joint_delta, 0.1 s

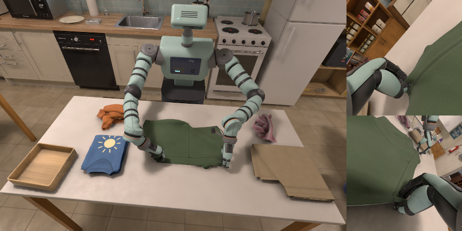R joints 77 25 -34 38 113 -94 -41, 656 -108 835, -1 1 -100, 11 99 1, 21, tips 13 23 105, 18 56 106, 3 57 105. L joints 65 50 -49 84 66 -78 69, 653 220 833, 0 0 -100, -100 0 0, 0, tips 13 -37 100, 16 -48 103, 3 -49 102. Torso joints 188. Base. Camera 1145 -8 1610, -72 -4 -70, -8 100 2

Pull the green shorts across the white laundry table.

R501498498497497502500490t500506500i500493500m500495500 L498502500504500499502500t503482490i501517493m500505498
